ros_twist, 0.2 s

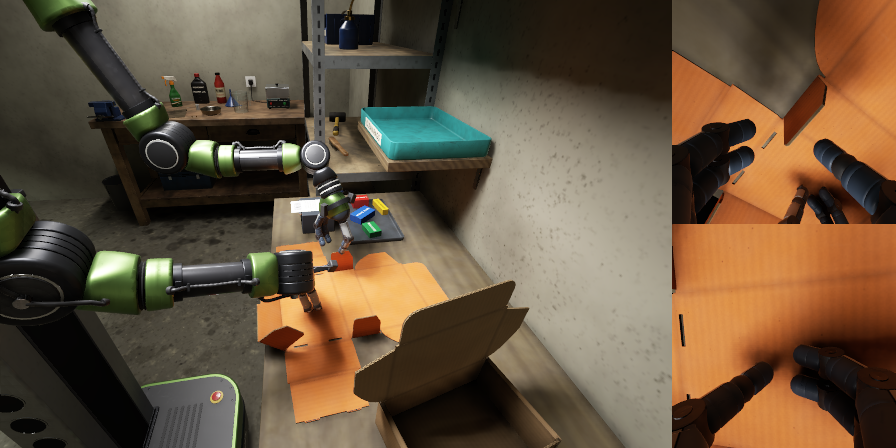R 516 -13 21, 21 22 -95, 10 -98 -20, 13, tips 0 -17 145, 12 16 147, -12 12 144. L 591 105 94, -2 -5 -100, 57 -82 3, 44, tips 0 32 146, 12 -30 147, -12 -30 147. Base. Camera 470 -558 599, 16 82 -55, 98 -18 1

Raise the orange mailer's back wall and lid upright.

right_twist: {linear: {x: 0.000, y: 0.000, z: 0.000}, angular: {x: 0.00, y: 0.00, z: 0.00}}
right_gripper: {position: 0.033}
right_thumb: {thumb_x: 0.000, thumb_y: 0.000, thumb_z: 0.000}
right_index: {index_x: 0.000, index_y: 0.000, index_z: 0.000}
right_middle: {middle_x: 0.000, middle_y: 0.003, middle_z: -0.005}
left_twist: {linear: {x: 0.081, y: -0.019, z: 0.006}, angular: {x: 0.18, y: -0.12, z: -1.50}}
left_gripper: {position: 0.044}
left_thumb: {thumb_x: 0.000, thumb_y: 0.000, thumb_z: 0.000}
left_index: {index_x: 0.000, index_y: 0.000, index_z: 0.000}
left_middle: {middle_x: 0.000, middle_y: 0.000, middle_z: 0.000}
cmd_vel: {linear: {x: 0.000, y: 0.000}, angular: {z: 0.00}}
